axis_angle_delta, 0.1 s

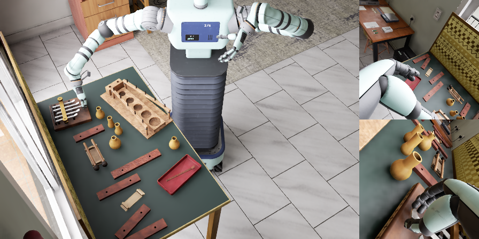R 256 -628 48, 4 -7 -100, 93 37 1, 20, tips 13 23 105, 18 55 105, 4 56 105. L 425 60 584, -16 -86 -49, -91 -7 41, 81, tips 13 10 103, 18 -89 104, 3 -89 105. Base. Camera 1551 -83 1535, -62 -1 -78, -1 100 -1

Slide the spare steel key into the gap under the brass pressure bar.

right position: -1.1 2.0 0.3; rotation: -0.95 -0.30 0.07 6.9; gripper: 2.0; thumb: 0.0 0.0 0.0; index: 0.0 0.0 0.0; middle: 0.0 0.0 0.0
left position: -0.1 0.1 0.0
base: 0.0 0.0 0.0
